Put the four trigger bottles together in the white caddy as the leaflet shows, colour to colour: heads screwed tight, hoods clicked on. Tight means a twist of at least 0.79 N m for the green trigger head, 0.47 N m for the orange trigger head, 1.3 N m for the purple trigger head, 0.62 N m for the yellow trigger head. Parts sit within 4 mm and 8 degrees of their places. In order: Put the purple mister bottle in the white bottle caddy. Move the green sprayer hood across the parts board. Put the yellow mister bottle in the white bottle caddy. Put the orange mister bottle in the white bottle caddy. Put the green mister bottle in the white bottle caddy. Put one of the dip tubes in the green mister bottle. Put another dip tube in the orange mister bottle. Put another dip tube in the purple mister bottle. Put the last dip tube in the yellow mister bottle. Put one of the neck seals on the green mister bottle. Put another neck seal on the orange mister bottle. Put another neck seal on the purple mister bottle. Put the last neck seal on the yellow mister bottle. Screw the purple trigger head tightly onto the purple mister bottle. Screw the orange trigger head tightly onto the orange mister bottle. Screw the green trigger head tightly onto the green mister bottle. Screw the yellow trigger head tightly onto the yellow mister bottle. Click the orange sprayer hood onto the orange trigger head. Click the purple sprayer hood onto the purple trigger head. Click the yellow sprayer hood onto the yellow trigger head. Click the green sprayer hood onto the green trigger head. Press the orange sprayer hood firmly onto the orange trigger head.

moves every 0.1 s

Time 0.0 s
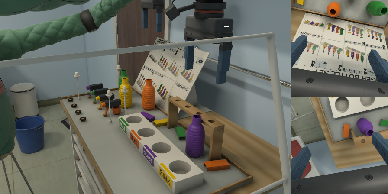C523 R531552397500600500458500591110e442500306 L505543525500600500458500591110e423542605

R498498500 L498499501
B497502497
B488508488
B477516476
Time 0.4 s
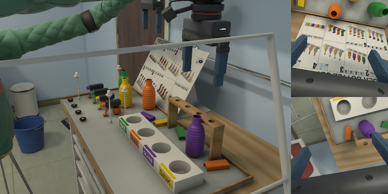C523 R527553393499600500460500592110e438500305 L504544522499600500460500592110e423542605

B467524465
B459529458
B451534451
B448538447
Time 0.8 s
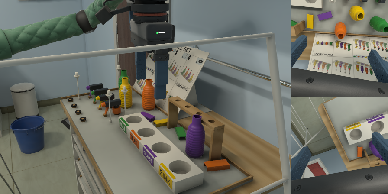C523 R494551374500600500472500596110e398500297 L487543504500600500472500596110e420542598

R501500501 B450537447
L504502501 B452536448
B458530455
B464525463
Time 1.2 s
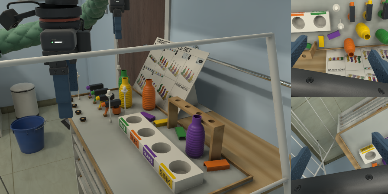C523 R459552357500600500486500599110e353500296 L471543487500600500486500599110e417542588

B476517476
B487509487
hold
hold
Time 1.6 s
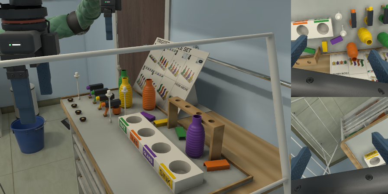C523 R451552354500600500489500599110e338500297 L467544484500600500489500599110e415542585

hold
hold
hold
hold
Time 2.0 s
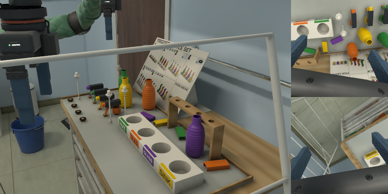C523 R450552354500600500489500599110e337500296 L466543484500600500489500599110e415542586

hold
hold
hold
hold
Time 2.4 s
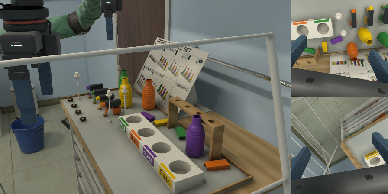C523 R451552354500600500489500599110e337500296 L467544484500600500489500599110e415542586

hold
hold
R498498500
R498498499
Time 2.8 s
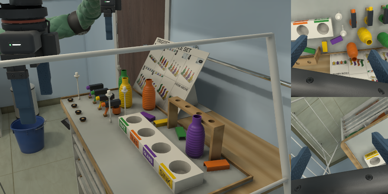C523 R450552354500600500489500599110e337500296 L466543484500600500489500599110e415542586

R497498497500501500500
R496498496
R496498495500502499500
R496497494e501499501
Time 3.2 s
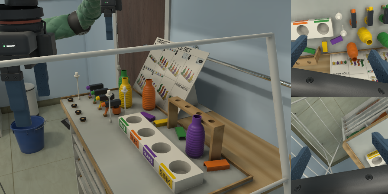C523 R450552352501600500491500600110e336502295 L467543484500600500489500599110e415542586

R495497494501502500500e501499501
R494497493501502500500
R494498491500502499500
R494498490500502499500e499502499
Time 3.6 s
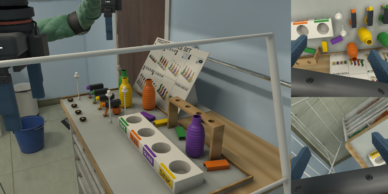C523 R448551348501600501494499600110e333504293 L467543484500600500489500599110e415542586

R494497490500503500500e498500499
R493498490501503500500e498502498
R492498489501503499500e497504497
R492499488501503499500
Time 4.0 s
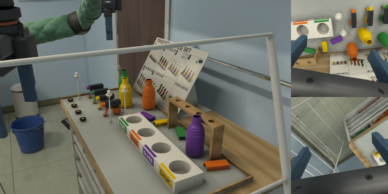C523 R445551343502600502498498600110e329506291 L467543484500600500489500599110e415542586

R492499487501503500500
R492500487501504500500e497506497
R491500487501504500500e495505497
R490500488501504499500e495507496
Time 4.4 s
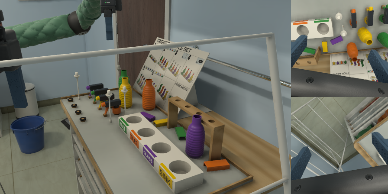C523 R442552337502600504503496600110e324510289 L467543484500600500489500599110e415542586

R491501488501503499500e496510495
R491501488501503500500e497509496
R491502487501504500500e497510496
R491503488501504500500e497512495
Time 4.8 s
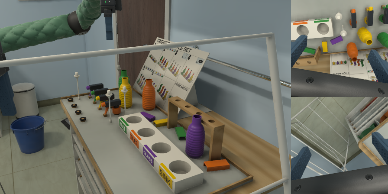C523 R439553332504600506509494599110e320516286 L467543484500600500489500599110e415542586

R491504489502503500500e497513495
R492505490502503500500e498513495
R492505490502503500500e499514495
R492505491502503500500e499517494
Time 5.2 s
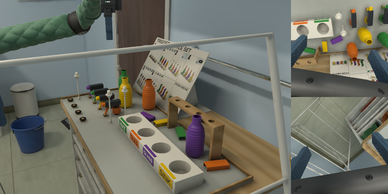C523 R436556327504599509513490599110e316522283 L466543484500600500489500599110e415542586

R492506492502503500500e500519494
R493507493502503500500e502519495
R494507494502503500500e503520495
R495507496502503500500e505522495
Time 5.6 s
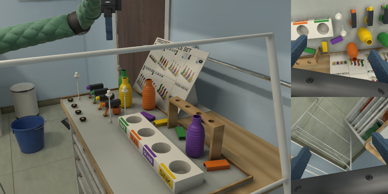C523 R434560324505599513517487598110e313530281 L466543484500600500489500599110e415542586

R495507498502502500500e507524495
R496507499502502500500e509526495
R497508500502501500500e510527495
R498508501502501501500e514527496
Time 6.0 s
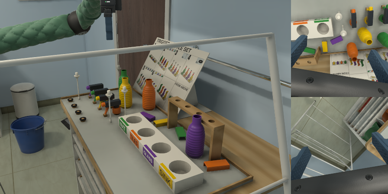C523 R434564324505599516520484597110e313537279 L467543484500600500489500599110e415542586

R499507503502501501500e515529496
R501507505502501500500e515532496
R502506506e516530497
R502506507501500500500e519530498
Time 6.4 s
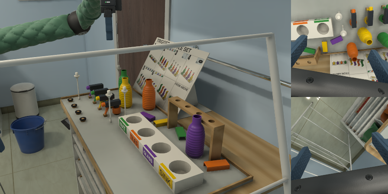C523 R435567325505598518521481596110e315546277 L467543484500600500489500599110e415542586

R502505509502500501500e521528499
R503505510e521525500
R505504512501499500500e521524500
R505503512e522522501
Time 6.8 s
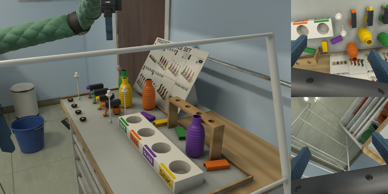C523 R437570329504598520520479596110e321554277 L467543484500600500489500599110e415542586

R506501513
R506501514500499500500
R506500516
R506498516500499500500e525516504
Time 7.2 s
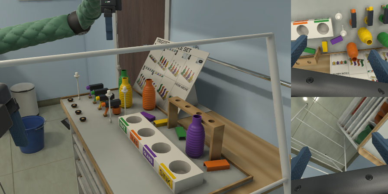C523 R440571335504598520519479596110e328560278 L467543484500600500489500599110e415542586

R507497517500498500500e527513505 Le502501495
R508497518499498500500e527512506
R510496521499498500500e530510507 Le502502495
R511497524500497500500e532509508
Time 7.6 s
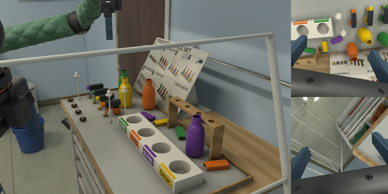C523 R444571341503598520517480597110e336563279 L467544484500600500489500599110e415541586

R513496527500497499500e533506509
R514497530500497500500e534503510 Le503500494
R514499531500496500500e534502511
R516498535501496500500e537501513 L498499501e502502495
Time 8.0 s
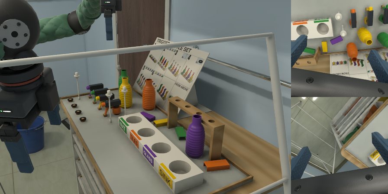C523 R451570354502598520511480597110e348564283 L467543484500600500489500599110e415541586

R516499538501496500500e537498514 Le503503494
R516499541501495500500e538496516 Le503505495
R516499542501495501500e538494518
R515499542500495501500e537491519 Le503503495
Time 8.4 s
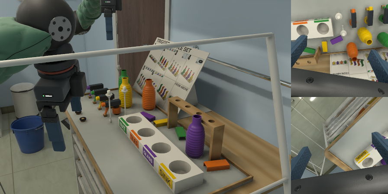C523 R459571371499598521505479598110e362562288 L467543484500600500489500599110e415541586

R514498543500495500500e537489520
R513496541500496500500e534487520
R511496540499496500500e532486520
R510496539498496500500e532486521
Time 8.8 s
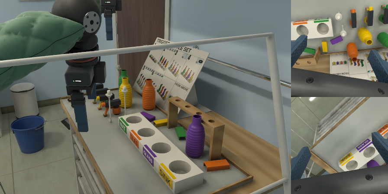C523 R465570388497598520499480598110e376556295 L467543484500600500489500599110e415542586

R509495537498496500500e530485521
R507495535498497500500e527482521
R506495533498497499500e524481521
R505494532498497499500e523481521
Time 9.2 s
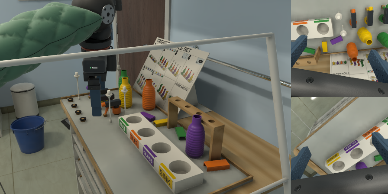C523 R469569402496599517494483598110e386548303 L467544484500600500489500599110e415542586

R504494529497498499500e522482521
R504494527497498499500e520479521
R503494526497498499500e518481520
R503494523497499499500e517482520
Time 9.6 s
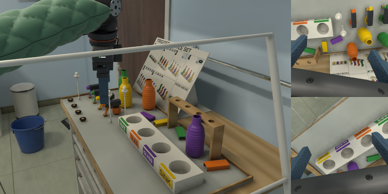C523 R471567413497599512491488599110e393539310 L467543484500600500489500599110e415541586

R502495521497499499500e515482519
R502494519497499499500e514482519
R502494518497499499500e513483519
R501495516497499499500e512484518
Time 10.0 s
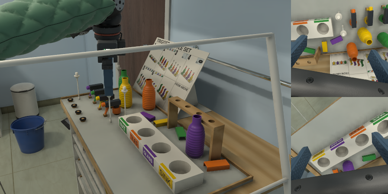C523 R473566420497600508490492599110e397531317 L467543484500600500489500599110e415541586

R500495514497499499500e510486516
R500495513497500499500e510486516
R500495511498500499500e509488515
R501495510498500499500e508489514
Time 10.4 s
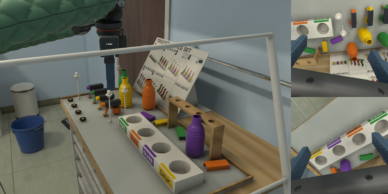C523 R473564425498600504489496599110e399524322 L467543484500600500489500599110e415541586

R500496509498500499500e508491513
R500496508498500499500e508492513
R500496507498500499500e507493511
R500497505e506496509
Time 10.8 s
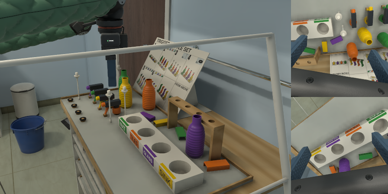C523 R474564428499600501489499599110e400519325 L467543484500600500489500599110e415541586

R499496504e506497509
R499497503499500500500e506498508
hold
R499498502
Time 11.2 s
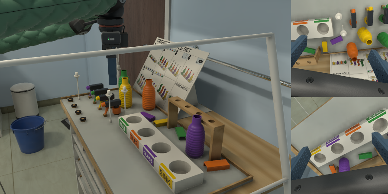C523 R474563429499600500489500599110e400517326 L467543484500600500489500599110e415541586

hold
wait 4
R497497502
hold
hold
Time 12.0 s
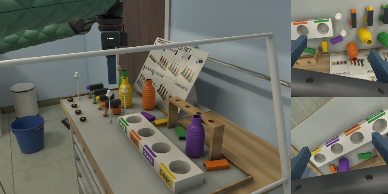C523 R474563429499600500489500599110e400517326 L467543484500600500489500599110e415541586

R498498501
hold
R498498501500500499460 L499499501500500500468
R500496501500507499460 L501501507500502498500e498501504
R502492501500519500460 L506506517499506495500e491496517
R508492502500530500460 L512510532500511492500e481488532
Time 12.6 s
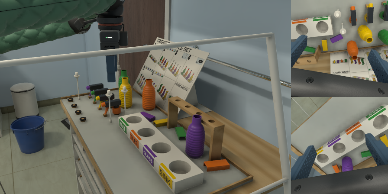C523 R474562429500600500501500600078e400516327 L468545487503600500493500600110e413540590

R515495502500538500468 L516515545501516489500e471479543
R526502501500542500500 L517516553502519487500e468486546
R536508500500544500500 L517516556503520487500e472504543
R542512500500542499500 L515515554505520488500e477517537
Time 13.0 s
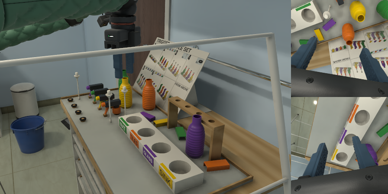C523 R485562429499600500556500583046e403513332 L475552506519598500518497598078e400535609

R545516499500541499500 L514515556508521488500e474518538
R542515500500541499500 L509514557510521488500e472517537
R537512500500541499500 L505511557511521488500e470516536
R535512499500544499500 L502510560513523488500e466516537
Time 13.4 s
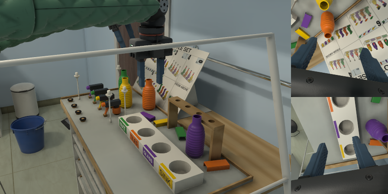C523 R503569428500600501593500536046e410513341 L481558530537593503545479587078e387540626

R535512500500543499500 L500509559515523489500e467521534
R538513500499541499500 L497509557517522490500
R543516500500540499500 L494510556519523490500
R544519500500541499500e527513542 L490510557521524491500
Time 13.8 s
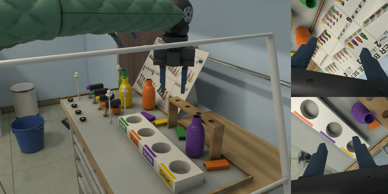C523 R520575428500600500597500475046e417514352 L481563555553584509565452559078e370547642

R539518499500541499500e524512541 L486510555523524492500
R531516499500543499500e521512537 L482509554525524492500
R522514499500543499500e517512531 L479510551526524493500
R513513498500536499500 L475511548528523495500
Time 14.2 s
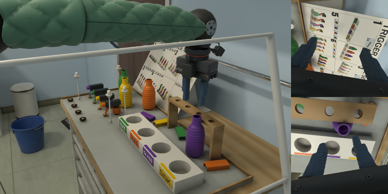C523 R534583428500600500564500423046e423516363 L475568578567573516571431514078e348552655

R505515499500524499500 L473513544529522496500
R501513498500512500500 L472514539529522497500
R500506498500504500500 L470515536529521498500
L467516533530521498500
